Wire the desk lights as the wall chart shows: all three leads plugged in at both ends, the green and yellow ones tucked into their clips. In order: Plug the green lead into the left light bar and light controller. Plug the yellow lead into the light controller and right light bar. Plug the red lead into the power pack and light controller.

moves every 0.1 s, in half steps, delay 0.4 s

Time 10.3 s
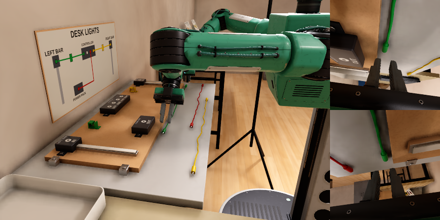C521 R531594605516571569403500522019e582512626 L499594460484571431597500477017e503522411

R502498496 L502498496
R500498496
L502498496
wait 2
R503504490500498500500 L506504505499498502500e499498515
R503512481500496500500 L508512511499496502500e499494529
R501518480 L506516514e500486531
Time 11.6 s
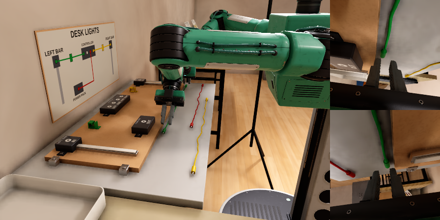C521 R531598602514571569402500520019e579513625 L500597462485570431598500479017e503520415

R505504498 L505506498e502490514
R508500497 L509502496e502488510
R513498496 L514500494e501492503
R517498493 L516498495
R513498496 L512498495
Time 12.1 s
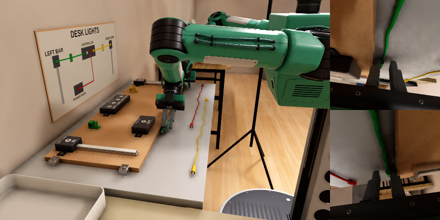C521 R531602601514571569402500520019e577516623 L500602463485570431598500479017e504517420

R508498497 L506498497
R498496499 L498498499
R491496500 L491498500
R491496500
L498498499
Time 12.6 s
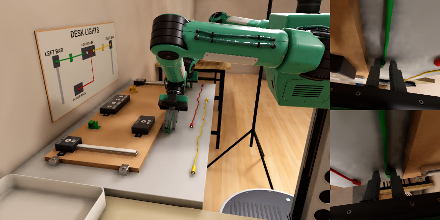C521 R534603600514571569402500520019e578516624 L503602462485570431598500479017e504515421

hold
hold
R509498505502504501500 L506498489500494500500
R513498509503506499500 L509500482500488500500
R512498515 L507500479
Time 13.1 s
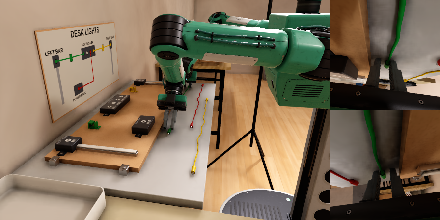C521 R532602601514571569402500520019e577516624 L502602463485570431598500479017e504515421

R509500518 L500500478
R505502512 L499504484
R503504504 L500506491
L502504496
R501502498
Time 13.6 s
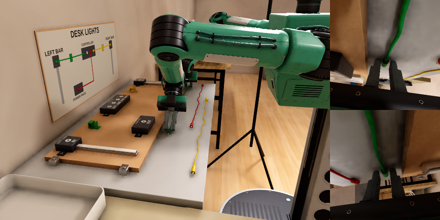C521 R534602603517570569403500523019e579516625 L503602459489570430599500484017e504515419

R501502498500500500481 L501502498503500499483
hold
L501502498500500500500
hold
hold
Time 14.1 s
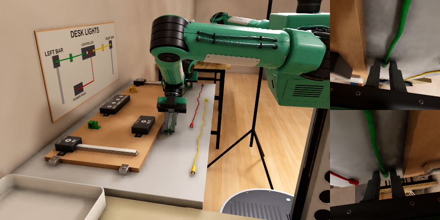C521 R535603605516570569403500523017e580517626 L503602458488570430599500484017e504516417

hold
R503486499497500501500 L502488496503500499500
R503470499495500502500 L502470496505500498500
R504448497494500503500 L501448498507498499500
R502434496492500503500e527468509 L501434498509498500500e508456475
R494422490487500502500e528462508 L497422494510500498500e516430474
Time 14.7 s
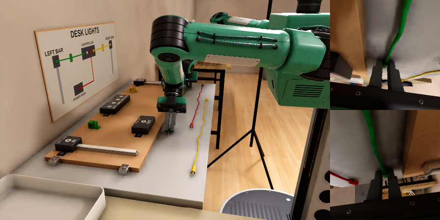C521 R535603605516570570403500523010e580517626 L503602458489571430599500484010e504516417

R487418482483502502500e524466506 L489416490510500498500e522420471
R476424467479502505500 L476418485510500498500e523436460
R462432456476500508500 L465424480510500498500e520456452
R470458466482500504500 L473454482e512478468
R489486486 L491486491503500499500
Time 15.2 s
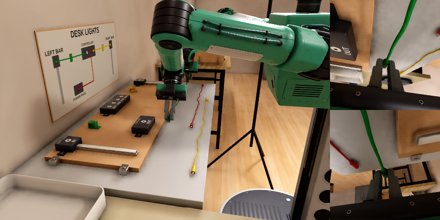C521 R534589604514576564403499523012e588510629 L502588458490576435599500484010e506504410

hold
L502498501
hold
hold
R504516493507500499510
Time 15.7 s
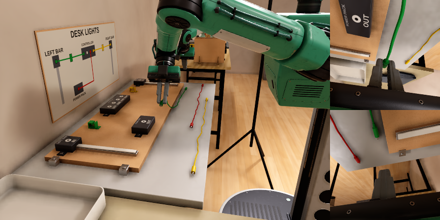C521 R527575597512585551403500524000e590505628 L496573454491580441599500484010e510494401

R505538487515502497513
R506556480522502493500
R509564478524502492504
R508554480521502495500
R506536485515500497500
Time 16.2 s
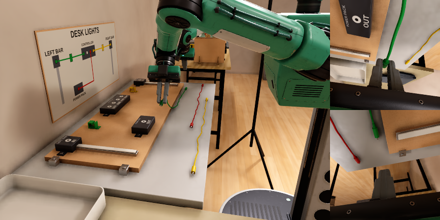C521 R528577596512584552403499524000e588505628 L496573454491580441599500484010e511494401

R506522492510500498500e470508480
R505510496
hold
R501500498500500500500
hold
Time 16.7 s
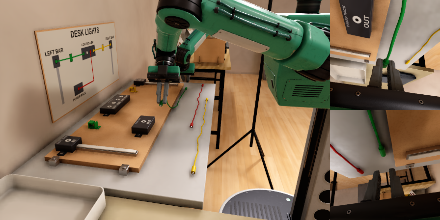C521 R529592592518572567403500525017e573511620 L496573454491580441599500484010e510494401

hold
R499512502501498498500
R498526504501496498500
R501528503
R502522501
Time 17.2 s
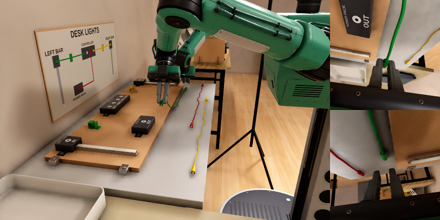C521 R529593591518571568403500525017e571511619 L496573454491580441599500484010e510494401

R503518499
R504516497
R504514497
R504512497
R503506499
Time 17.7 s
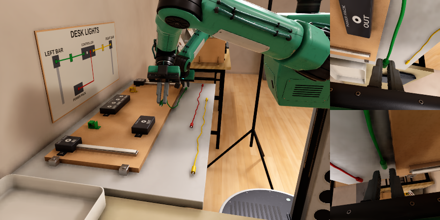C521 R529599592517571569403501524017e570514618 L496573454491580441599500484010e510494401

R503502499
R503500499500500500483
hold
hold
hold
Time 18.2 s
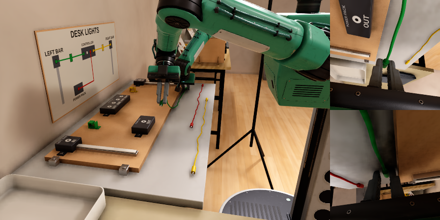C521 R530603592517571569403501524017e569516618 L496573454491580441599500484010e510494401

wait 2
R503486499497500501500
R503468499496500500500
R501448498495500502500
R499434497492500503500e527464514
R493424492487500504500e531458514 L496496495
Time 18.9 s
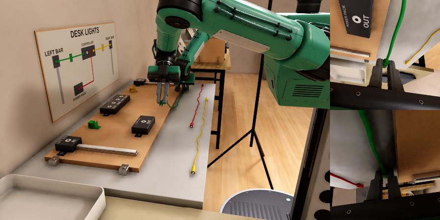C521 R529603592517570569403500524010e569516618 L496573454491580441599500484010e510494401

R486420484482500504500e527464509 L488492489
R472422472477500506500e520472506 L477488484
R459430458474502507500e503474495 L466486478503500499500
R447446446470502509500 L456482473
R441458436468502510500 L449480469502502501500
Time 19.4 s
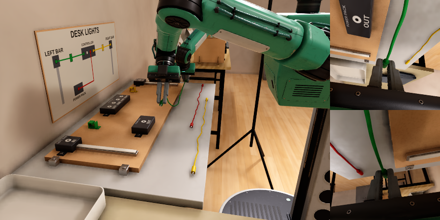C521 R529589591515576563403500523010e576509622 L496573454491580441599500484010e511493401

R433470429465502511500 L443476466502502501500
R427478424463502510500 L438472463504500500500
R424484420462502512500e460510473 L434472461
R422488417464502513500e460514473 L433472461502502501500
R422492417464502513500e458522472 L434472461502502501500
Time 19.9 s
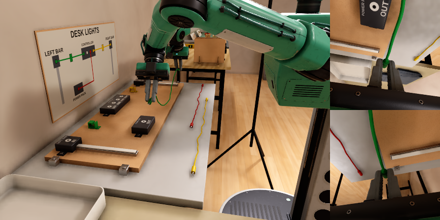C521 R516572579510591541403500525010e577503621 L485569448491581442599499484010e512493395

R421494418462502512500e458524469 L433472461504502502500
R422492419462502512500e457526466 L433472461
R421490418462502512500e458534467 L434470461502500501500
R422490419464502513500e459536465 L434472461503500499500
R422490419464504513500e458536460 L434472461504502500500
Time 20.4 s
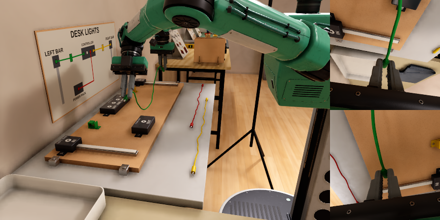C521 R495568557501600508404499527010e566506613 L466562438491583445599499483010e514493389

R422490419462504512500e459542458 L434472461
R421488418462502512500e456544450 L434470461502500501500
R422488421464502513500e456544446 L435472464502500501500
R427488424464504513500e461544448 L437472465504502502500
R439490435469504511500 L448474471
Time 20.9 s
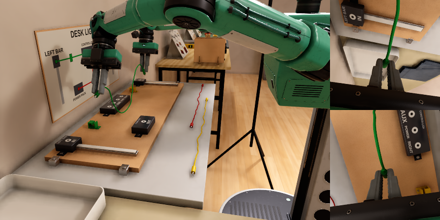C521 R473566535491596473404499530010e555513604 L447555427492585448598499483010e514493388

R451492447475502509500 L458480476
R460494459480502508500 L466484483
R468494470486502506500 L475486487502500501500
R482496479489500503500 L485490490
R491496486 L492492494
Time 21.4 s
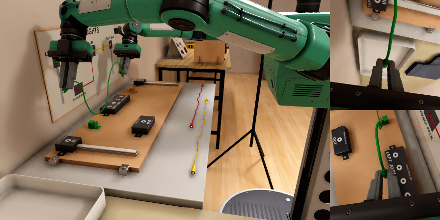C521 R452562514481580444405500532010e545524591 L429548417491586450598500482010e512494393

R497496494497502501500
R499496497497502501500 L502496501
hold
L502498501
hold
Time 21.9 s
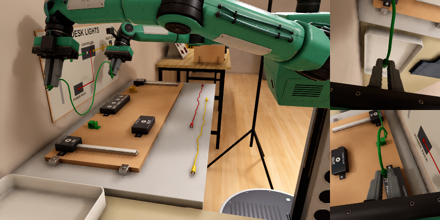C521 R444562506478572434405500532010e541529584 L422545413491587451598500482010e510496397

hold
hold
hold
R504498502 L505496503
R504498505
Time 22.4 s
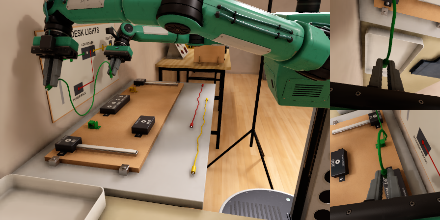C521 R443561505477571434406500533010e540529583 L422545413491587451598500482010e510496397

L505496503
hold
R504498500
hold
R504500500 L504498500
R512504499 L512502499
R517506498 L517506498
R520506497 L520506497
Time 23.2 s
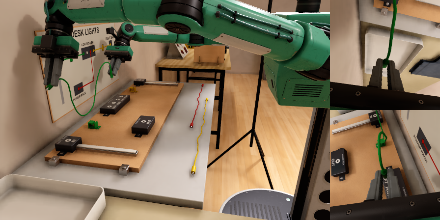C521 R444561506477571434406500533010e541529584 L422545414491587451598500482010e510496397

R517506498e503500506 L520506497
R514504498 L514506498
R512502499500498500500 L512504499e500500504
R510502498 L512502499
R509502500 L509500500
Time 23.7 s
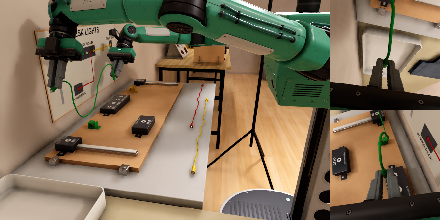C521 R447563505477571434406500533010e542530586 L425546413491587451598500482010e511496394

hold
hold
hold
hold
hold
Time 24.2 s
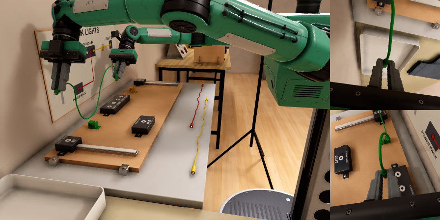C521 R449565505477571433405500532010e543530588 L427548413491587451598500482010e512495391

hold
hold
R499502502 L502502501
R496506503 L499506502
R497506501
L502500501
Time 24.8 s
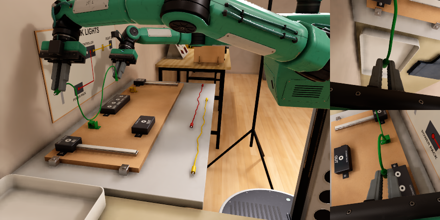C521 R449565505478571433405500532010e543530588 L427548413491587451598500482010e512495391

R502500501 L504500502
R501502503 L502504501
R502506501 L502508501
R502510501 L502510501
R502512501 L504510500
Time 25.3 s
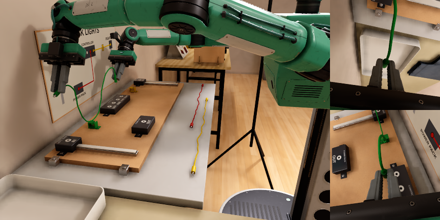C521 R448566505478571433405500532010e542531587 L427549413491587451598500482010e512496392

R502510501 L504508500
R504510500 L504510502
R504510500 L504510502
R502512501 L504510502
R502510501 L503510499
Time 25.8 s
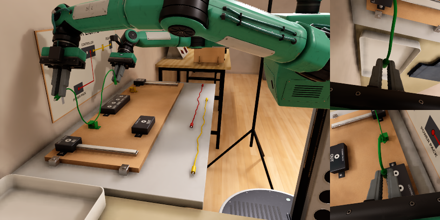C521 R447569505478571433405500532010e542533587 L426552413491587451598500482010e512497391

hold
R504500502
hold
hold
R500496500499508502500 L500502504509494500500
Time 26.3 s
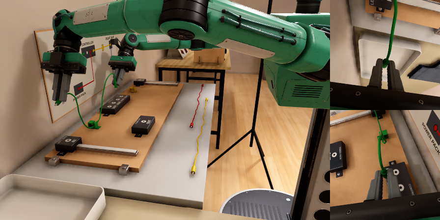C521 R447572505477571433405500532010e542535587 L426556413491587451598500482010e511499391

R495496502499516502500 L497508505518486500500
R492496503500520500500e499486502 L495512506524480501500
R489494503500522500500 L492512507526478502500
R489494503500524500500 L492510507527478500500
R491496504500524500500 L492510507529478501500
R489494503499522502500 L491510509528478503500
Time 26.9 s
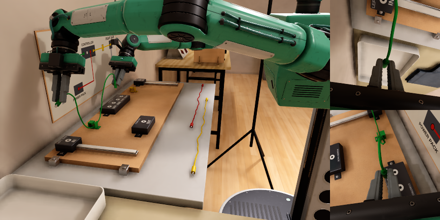C521 R447572505473571435407500538010e543535588 L426557413494590456599501488010e511500391

R489494503499522502500 L492512507526478502500
R492496503500524500500 L491512509529478501500e495520504
R492500503502524501500 L493516510531478505500
R495508497502520501500 L497526514535478511500
R497518492500516500500 L503538520539478516500
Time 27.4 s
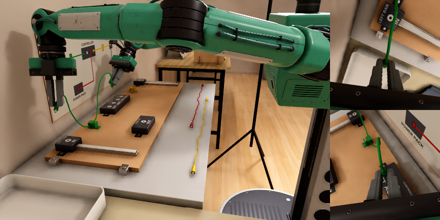C521 R443572506460571442418500557010e544530590 L423560415500598480600502510010e510506390

R498522490500516500500e492494485 L504544522542478519500
R499524493500516500500e492494485 L504542522544480520500
R499524493500514500500e490498481 L506542523544480520500
R499524493500514500500 L505540525544478520500
R499524493500514500500 L503538524544480520500e532546447
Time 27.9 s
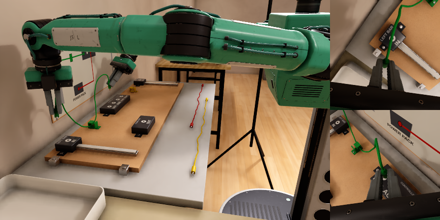C521 R440574505449571451431500572010e543525589 L420567419494599511595503531010e512512380

R499522493500514500500 L503536520539482520500
R500518496500512500500 L504528513532484517500
R502512496500508500500 L505518512523488512500
R503506499 L504510509512494506500
R502502501500502500500 L503502506507498504500
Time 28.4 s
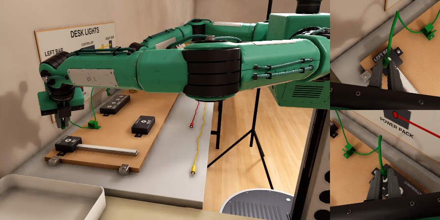C521 R439581503442571459442500581010e541523585 L421579424470584545586503551010e522524360

hold
hold
hold
R505508498 L503504504
R509518496 L504508505
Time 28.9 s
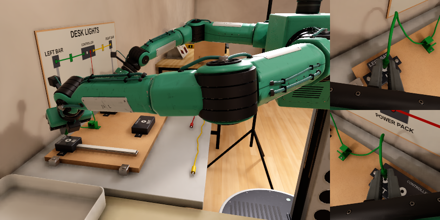C521 R439584501440571463447500585010e540523583 L421584427458571557580500560010e526531354

R509520496 L504510505
R505516498 L505512503
R504512500 L504512502
R504510502 L504508502
R504508502500500500500 L504504502
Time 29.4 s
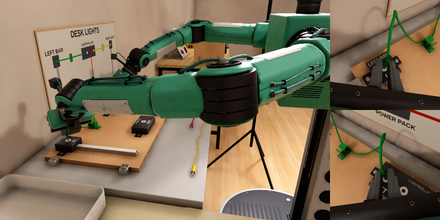C521 R439587501440571463448500585010e540524582 L421586427458571557580500560010e526532354

hold
hold
R504512502 L504510502
R504518502e496506491 L504518502
R504524502 L504522502
